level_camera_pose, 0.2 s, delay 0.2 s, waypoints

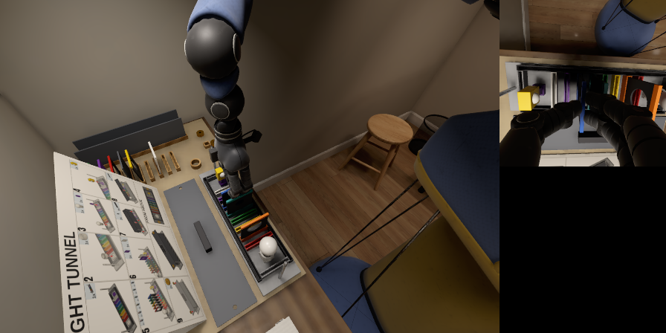R -39 536 361, 3 100 -8, 49 -8 -87, 0, tips 0 -12 176, 15 11 178, -15 11 178. Base. Camera 663, 1 78 62, 100 -1 0
R490634340503600492549492413000t500500500i500500500m500500500 B500500500

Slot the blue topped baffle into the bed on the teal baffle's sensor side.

R490634340503600492549492413001t500498500i500502500m500502500
